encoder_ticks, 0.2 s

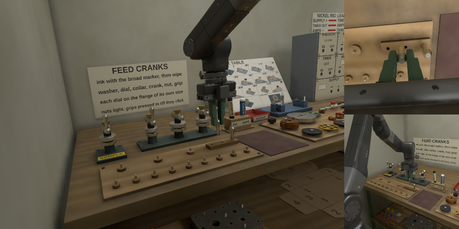R joints -15 41 81 0 58 14, 580 73 947, -1 0 -100, 2 -100 0, 15. Torso joints 466. Camera 19 415 1129, 92 -32 -22, -35 -93 -8
1876,2512,2975,2048,2708,2205,15,466

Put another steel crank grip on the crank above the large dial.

1860,2524,2891,2048,2781,2222,9,466
